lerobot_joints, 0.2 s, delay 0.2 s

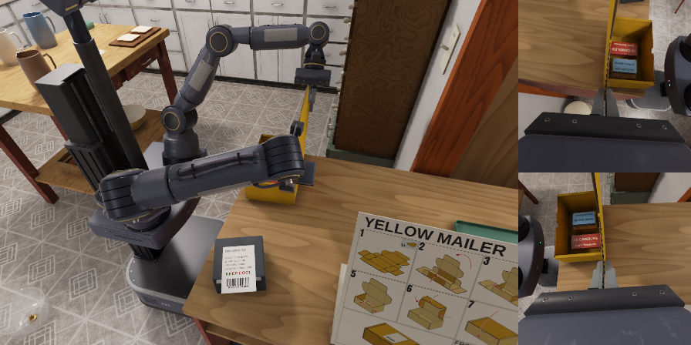R joints 18 41 50 53 -16 92 -70, 564 -135 168, -1 58 -81, 100 2 0, 2. L joints -3 33 -9 52 20 96 -92, 558 193 168, 1 -57 -82, -100 -1 0, 2. Torso joints 374. Base. Camera 643 -660 710, -22 68 -70, 97 26 -5
{"right_j1.pos": 17.8, "right_j2.pos": 41.2, "right_j3.pos": 50.2, "right_j4.pos": 52.9, "right_j5.pos": -16.0, "right_j6.pos": 91.6, "right_j7.pos": -69.8, "right_grip.pos": 2, "left_j1.pos": -2.9, "left_j2.pos": 33.0, "left_j3.pos": -8.8, "left_j4.pos": 52.2, "left_j5.pos": 19.6, "left_j6.pos": 95.6, "left_j7.pos": -92.0, "left_grip.pos": 2, "t1.pos": 373.7, "forward.pos": 0.0, "left.pos": 0.0, "turn_left.pos": 0.0}

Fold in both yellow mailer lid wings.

{"right_j1.pos": 21.6, "right_j2.pos": 34.0, "right_j3.pos": 49.4, "right_j4.pos": 64.3, "right_j5.pos": -13.8, "right_j6.pos": 80.8, "right_j7.pos": -60.3, "right_grip.pos": 0, "left_j1.pos": -5.6, "left_j2.pos": 25.6, "left_j3.pos": -10.9, "left_j4.pos": 63.8, "left_j5.pos": 19.3, "left_j6.pos": 85.3, "left_j7.pos": -84.0, "left_grip.pos": 1, "t1.pos": 373.7, "forward.pos": 0.0, "left.pos": 0.0, "turn_left.pos": 0.0}
